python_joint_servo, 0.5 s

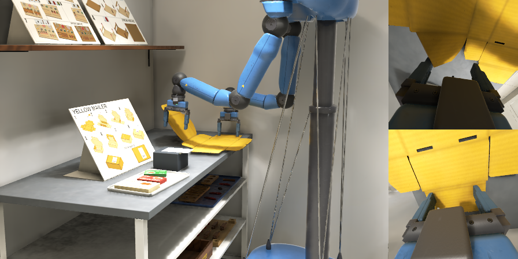R joints 10 -4 103 10 -101 -101, 403 -237 16, -1 16 -99, 100 3 0, 94. L joints -8 20 91 -1 -106 -80, 563 152 116, 10 1 -100, -99 -4 -10, 94. Torso joints 782. Base. Camera -305 2378 492, 32 -93 -16, -94 -33 0
right.servo_j([0.181, -0.067, 1.796, 0.166, -1.765, -1.757])
right.gripper.move(0.094)
left.servo_j([-0.144, 0.352, 1.582, -0.024, -1.842, -1.397])
left.gripper.move(0.094)
torso.move(0.782)
base.move(0.000, 0.000, 0.000)

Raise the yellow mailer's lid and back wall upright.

right.servo_j([0.187, -0.064, 1.746, 0.174, -1.726, -1.767])
left.servo_j([-0.235, 0.015, 2.147, -0.094, -1.850, -1.340])
torso.move(0.781)
